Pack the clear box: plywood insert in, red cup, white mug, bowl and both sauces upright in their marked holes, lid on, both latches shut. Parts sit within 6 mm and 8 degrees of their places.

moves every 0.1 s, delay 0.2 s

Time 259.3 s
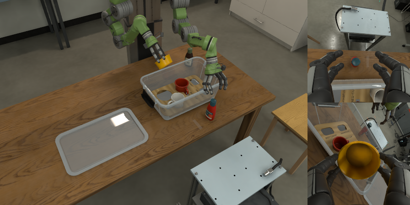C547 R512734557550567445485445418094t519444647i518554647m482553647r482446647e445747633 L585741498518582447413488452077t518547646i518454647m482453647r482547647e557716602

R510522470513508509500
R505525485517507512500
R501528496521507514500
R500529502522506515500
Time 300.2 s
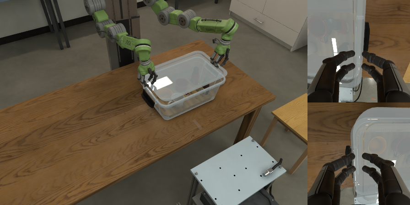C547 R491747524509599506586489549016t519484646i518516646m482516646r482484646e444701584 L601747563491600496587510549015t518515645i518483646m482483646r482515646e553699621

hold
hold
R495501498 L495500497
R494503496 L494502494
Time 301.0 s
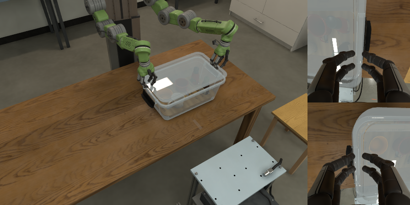C547 R490750522509599506586489549016t519484646i518516646m482516646r482484646e444702583 L600749561491599496587510549015t518515645i518483646m482483646r482515646e553700620

R498511501 L497511500
R498507501 L497507501
L497503501
R497501501
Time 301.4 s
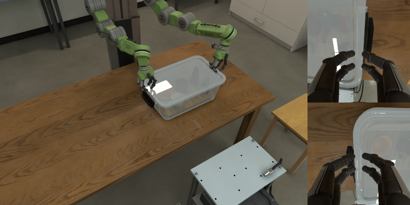C547 R490755522509599506587489549016t519484646i518516646m482516646r482484646e443706583 L600755561491599496587510548015t518515645i518483646m482483646r482515646e552704619

R498500501500500500500
R498500501
Rt500517493i500477490m500478491r500525488 Lt500483493i500522491m500523490r500477490
Rt500506498i500492498m500492498r500509497 Lt500494498i500508498m500508498r500492498
R498499501t500499500i500501500m500501500r500499500 Lt500501500i500499500m500499500r500501500
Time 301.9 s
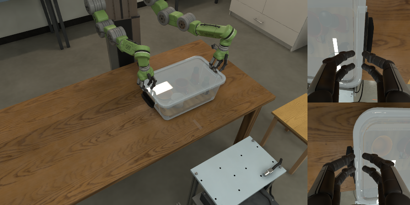C547 R490756522509599506587490549016t519484646i518516646m482516646r482484646e444706583 L600755561491599495587510548015t518515645i518483646m482483646r482515646e552704619

Rt500499500i500501500r500499500 Lt500501500i500499500m500499500r500501500
R497499501t500499500i500502500m500502500r500499500 L497499500t500501499i500498499m500498499r500501499
R497495501t500498500i500502500m500502500r500499500 L497494500t500501500i500498500m500498500r500501500
R497490500500501499500t500495500i500506500m500506500r500495500 L497488501499499500500t500505500i500494500m500495500r500506500
R497486500501504494500t500488500i500511500m500511500r500487500 L497486503495496503500t500513500i500489500m500489500r500514500
R495488499502506488500t500484500i500516500m500516500r500483500 L497488508490492507500t500518500i500484500m500484500r500518500
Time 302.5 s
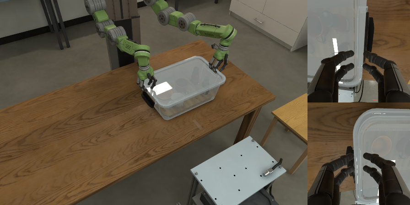C547 R490754522509599506587489549022t519481647i518519647m482519646r482481646e443706583 L599754560490599495587511548022t518518646i518480646m482480646r482519646e552704619

R491495496503509481500t500482500i500518500m500518500r500481500 L500495512484488511500t500519500i500481500m500481500r500519500
R486502494502512475500t500482500i500519500m500519500r500482500 L505501515479485513500t500518500i500480500m500480500r500518500
R483507492502513473500t500482500i500519500m500519500r500481500 L510508518476485514500t500518500i500480500m500481500r500518500
R483509490503513473500i500514500m500514500 L513512519476485514500i500487500r500513500
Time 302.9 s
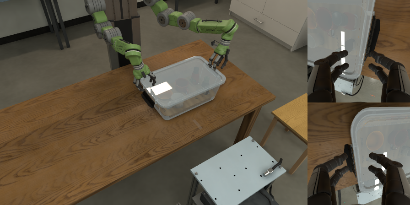C547 R488751520531595506587469539058t519463647i518536647m482536647r482463647e437708584 L599751563481595476577530556059t518538646i518463646m482463646r482537647e553705626

R485512488504512472500 L514514519476486515500t500507500r500508500
R487515487504511472500 L513515519476487516500
R488516487505510472500 L512516518476488516500
R490517486506509471500 L511518517477488517500
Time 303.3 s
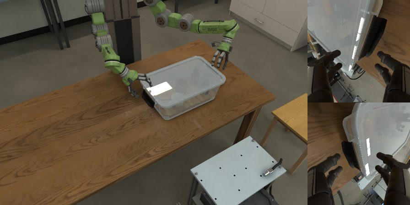C547 R483755516566575500573435522088t519448647i518552647m482552647r482448647e422722588 L605755569471574440554565554089t518553646i518448646m482448646r482552647e556718642

R492519485507508471500 L509519517477489518500
R494520485507507472500 L506518516477490518500
R496518487507507473500 L501514513478489517500
R498514491507507475500 L495509509480489515500
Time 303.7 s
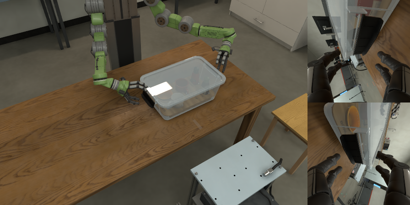C547 R480761509591541495542409507089t519447647i518553647m482552647r482447647e413733589 L610763576467541415525591534090t518553646i518447646m482448646r482553647e558728654

R502507498504504485500 L490504503488493509500
R505502503501502494500 L489501498
R505499504 L492498497499500500500
hold
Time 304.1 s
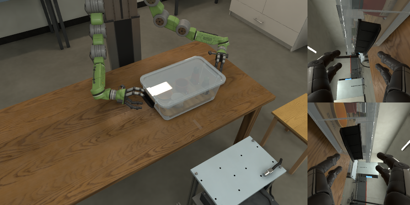C547 R481765506598515490514401498089t519447647i518553647m482552647r482447647e411738587 L609765578473515405504599515090t518553646i518447646m482447646r482553647e554738659

hold
R499500501
hold
hold
hold
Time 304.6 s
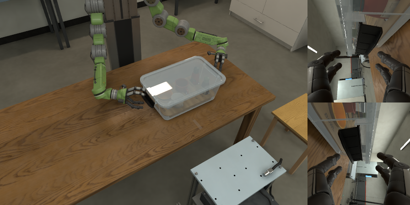C547 R482765506598514489514401498089t519447647i518553647m482552647r482447647e411739588 L607765577473515405504599514090t518553646i518447646m482448646r482553647e552739659

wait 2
R498500500 L498500500
hold
R498499501
L498498501
hold
R501499502 L497499500
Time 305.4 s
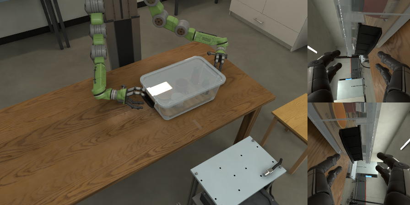C547 R481766506598514489514401498089t519447647i518553647m482552647r482447647e411739588 L607766577473515405504599514090t518553646i518447646m482448646r482553647e552739659

R505499504 L493499497
R510499507 L487498494499500500500
R515499511 L482498491
R518498512500499500500 L480498490
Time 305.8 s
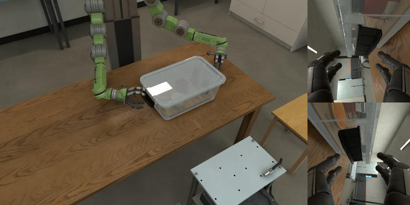C547 R482765507598514489514401498089t519447647i518553647m482552647r482447647e412739589 L606766577473515405504599514090t518553646i518447646m482448646r482553647e551739659

R518498512 L481497491
R513495509 L487494494
R504490505 L496490499
R496486499 L504488504
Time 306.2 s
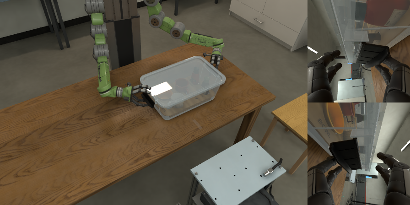C547 R490765511598514490514401498089t519447647i518553647m482552647r482447647e415741592 L598765573473514405504599514090t518553646i518447646m482447646r482553647e543743659

R490489495 L509489507
R487488493 L510488507
R487486494 L509486507t500495501
R489484496t500505501 L507483506
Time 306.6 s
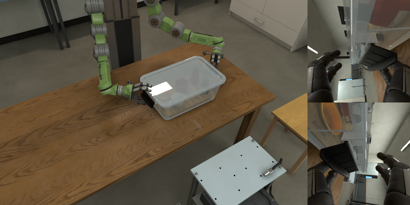C547 R490762511598515490514401498093t519444646i518553647m482552647r482447646e414741593 L600762573473514405504599514093t518557646i518447646m482448646r482553647e544742659

R492482497t500507501 L505482505t501492501
R495482499t500507501 L502481503
R497481500t500506501 L499482501t501492501
R499484501t500503500 L497484500
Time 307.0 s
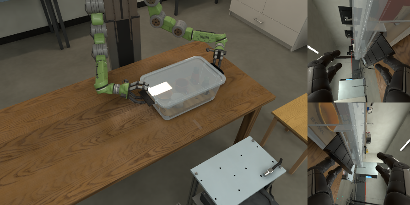C547 R485756509598515490514401499092t518444646i518553647m482552647r482447646e413739591 L604756576473514405504599513093t518557646i518447646m482448646r482553647e547739660

R502483502 L496483498t500498501
R504486503 L494485497
R505488504t500501500 L493489497t500499500
R504493504t500499500 L494493498t500501500
